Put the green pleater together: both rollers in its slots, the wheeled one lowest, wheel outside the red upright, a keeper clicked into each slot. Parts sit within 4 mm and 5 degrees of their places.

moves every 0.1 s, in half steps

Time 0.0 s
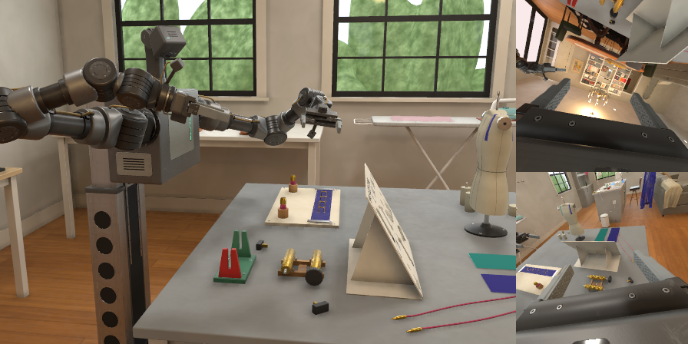C512 R480533559593532517519498402110e357529531 L551557682492521403599515496110e512573782

hold
B500500494
B500500479
R497500499 L499500498 B500500460
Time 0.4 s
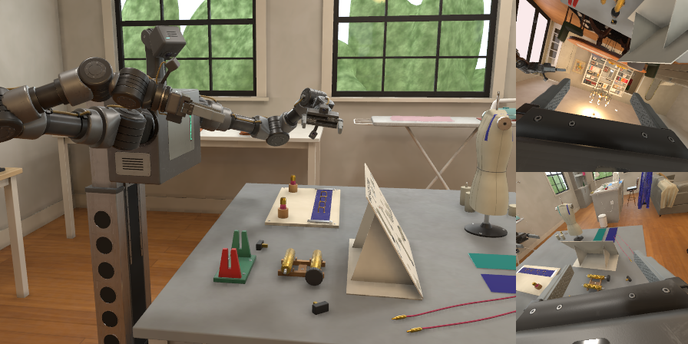C512 R476533556594532514515498401110e354529532 L551557677489521403599515492110e515573780

B500500446
L498498494 B500500441
R497500499 B500500448
B500500462
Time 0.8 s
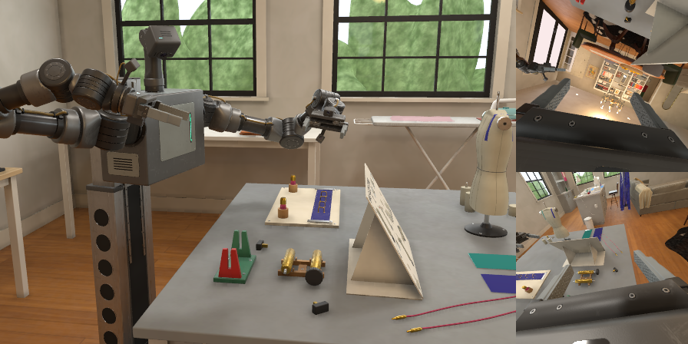C512 R455533545595532499500498400110e332529541 L548557652474521406596515477110e529573761

B500500482
R503498503 L502502506
R505498502
hold
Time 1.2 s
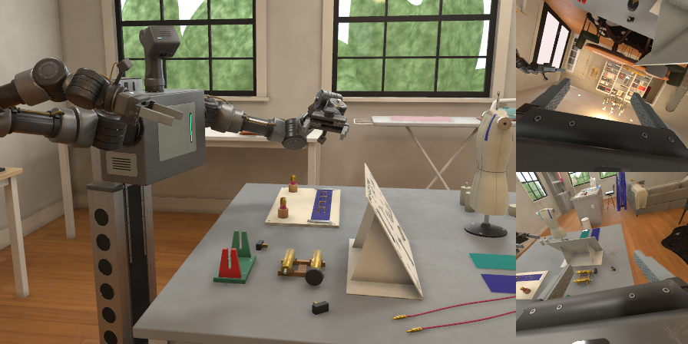C512 R454532545595532498498498400110e327529543 L548557651472521406596515475110e532573757

hold
hold
hold
hold
L494518485502500499460
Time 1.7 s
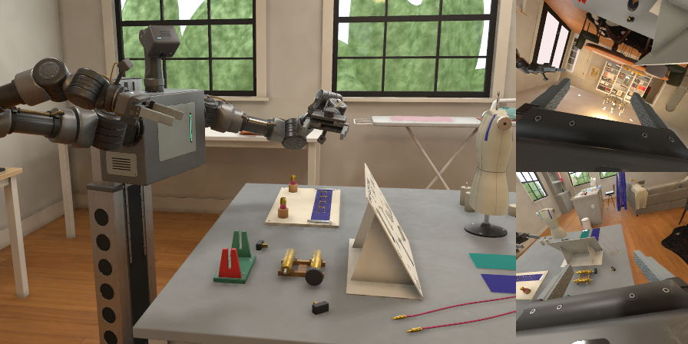C512 R454533545595532498498498400110e328529543 L548557651472521406596515475110e532573757

L486540467505498496460
L476564447511494489460
L471576436518490482460
L470580432524488475460
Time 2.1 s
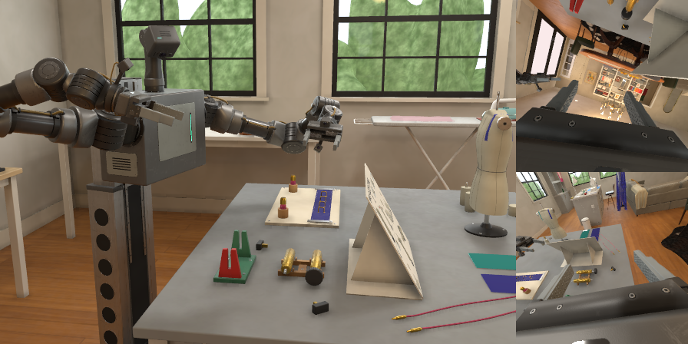C512 R454533545595532498498498400110e328528543 L545567642477529407597511479076e532577753

L472582432527488471470
L474582433529488471500
L474584433530488473500
L477584434531490474500
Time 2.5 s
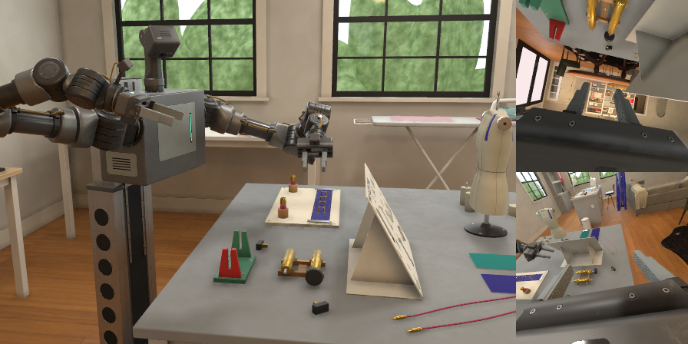C512 R454533545595532498498498400110e328528543 L540583629491549413599495487046e534577742

L480584435532490474500
L482584436532490474500
L485586437532492474500
L488590440532492474500
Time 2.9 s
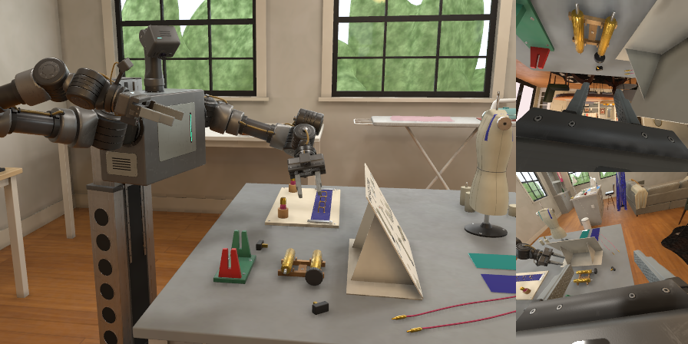C512 R454533545595532498498498400110e328528543 L536600616506566425598481491046e535576724

L493588442535492475500
L497590445535492475500
L501592450534494477500
L506596456529496481500
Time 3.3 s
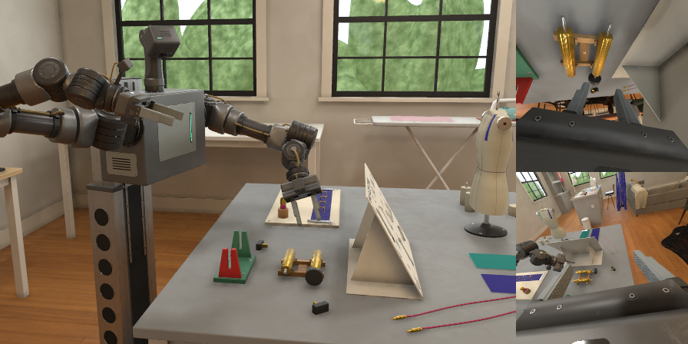C512 R454533545595532498498498400110e328528543 L535618605521579443594467489046e532575703

L509592464523496486500
L509574475
L505552487505498496500
L505526496
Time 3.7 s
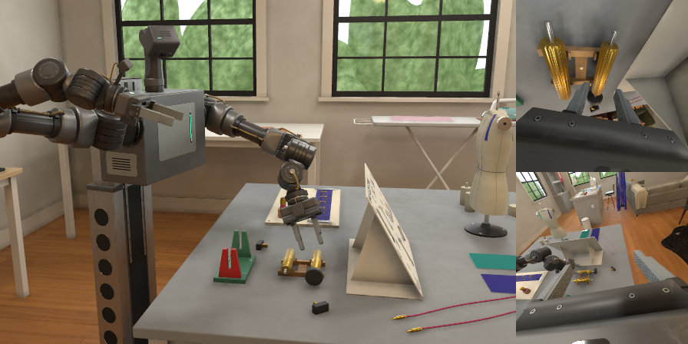C512 R454533545595532498498498400110e328528543 L537632599527583452592463487046e527578694

L501510497
hold
hold
hold
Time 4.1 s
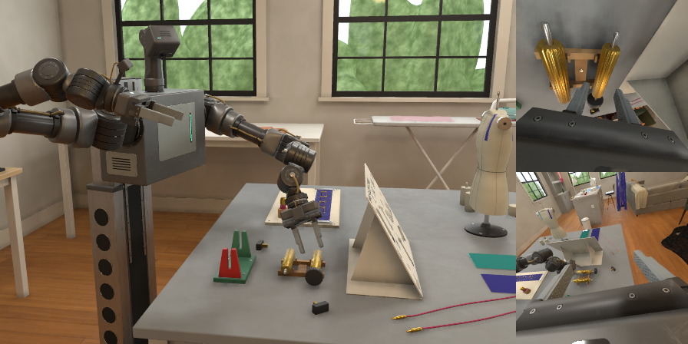C512 R454533545595532498498498400110e328528543 L537634599527583452592462487046e527579694

L503512492
L507526484
L509540475
L511544474500502500500
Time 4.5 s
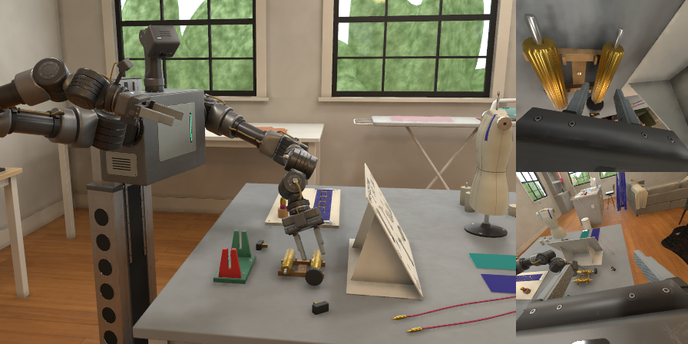C512 R454533545595532498498498400110e328528543 L539639596527583452592462487046e525580692

L510538476e482520483
L508528484
L505514491
hold
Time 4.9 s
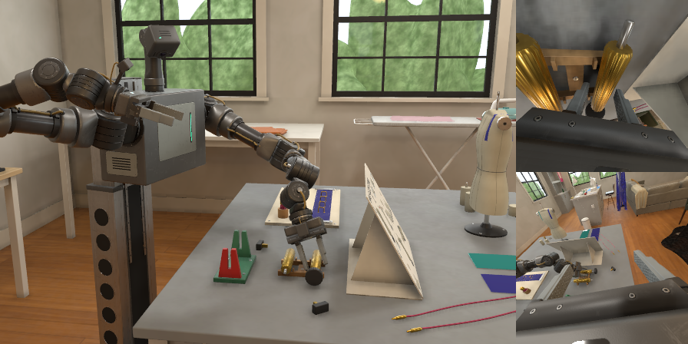C512 R454533545595532498498498400110e328528543 L540644593527583452592463486046e522583689

hold
hold
L500500500500500500471
hold
hold
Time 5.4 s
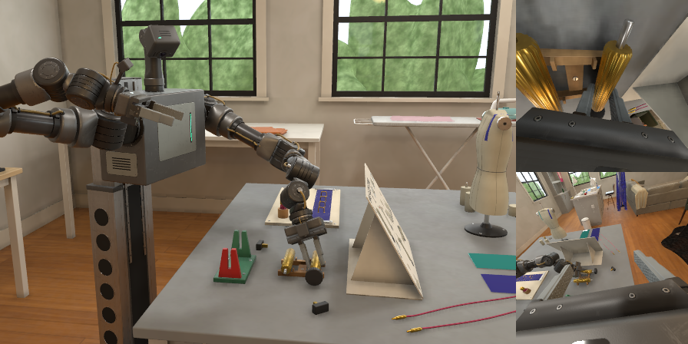C512 R454533545595532498498498400110e328528543 L540644593527583452592462486027e522583689

hold
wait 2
L500478500
L496456500
L471434493
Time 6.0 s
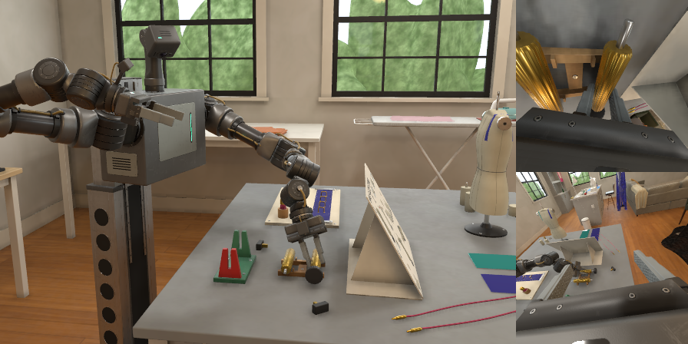C512 R454533545595532498498498400110e328528543 L540641593527584452592463486027e523581689

L440428490498500501500
L410434487499500509500
L398444488501500517500
L390454491501500523500e489470463
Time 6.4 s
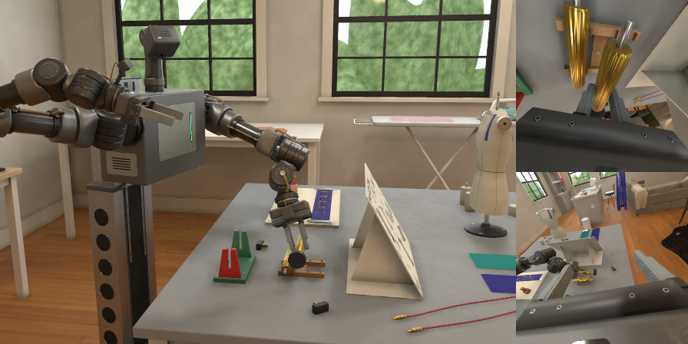C512 R454533545595532498498498400110e328528543 L526630591522585453594468486027e522577683

L390458496502500525500e498450468
L388458501503500527500e504434472
L383460505503502529500e502432473
L385462510504500531500e502432478
